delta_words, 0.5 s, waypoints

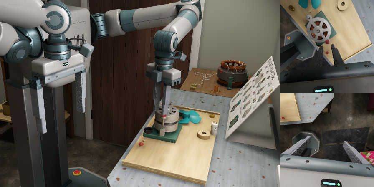R -192 372 702, 0 100 0, -54 0 -84, 128. L 94 488 1009, 0 100 0, 68 0 -73, 31. Base. Camera 635, 1 39 92, 100 -4 0

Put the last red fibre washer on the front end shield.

R right 0 L left 64 down 73 near 42 ccw 1 B500500500
